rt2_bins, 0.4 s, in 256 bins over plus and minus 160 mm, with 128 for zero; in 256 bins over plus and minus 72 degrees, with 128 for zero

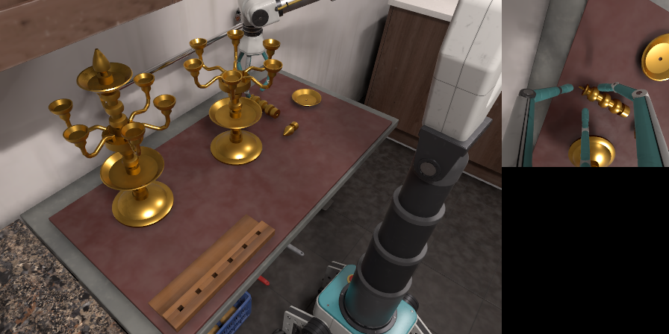R 654 -87 71, 0 0 -100, -100 3 0, 58, tips 0 -35 200, 31 18 200, -31 17 199. Base. Camera -116 705 791, 50 -51 -70, -71 -70 1

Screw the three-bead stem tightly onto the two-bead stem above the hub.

0 130 128 107 128 128 128 171 128 128 128 128 128 128 128 128 128 128 128 128
